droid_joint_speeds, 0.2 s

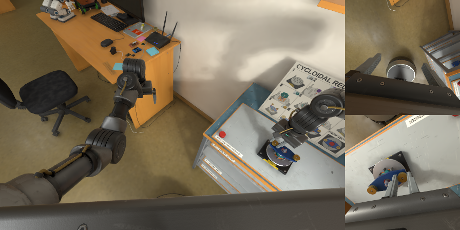R joints 72 69 -106 102 -58 -13 1, 387 -489 102, 0 0 -100, 87 50 0, 24. L joints 38 -9 -12 68 3 -107 12, 621 121 148, 0 0 -100, 0 -100 0, 110. Torso joints 825. Base. Camera 121 -4 769, 55 -3 -83, -5 -100 0

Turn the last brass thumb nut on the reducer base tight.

[-0.16, 0.02, 0.23, -0.01, -0.08, -0.03, 2.09, 1.00, 0.00, 0.00, 0.00, 0.01, 0.00, 0.00, 0.00, 0.00, 0.000, 0.000, 0.000, 0.00]
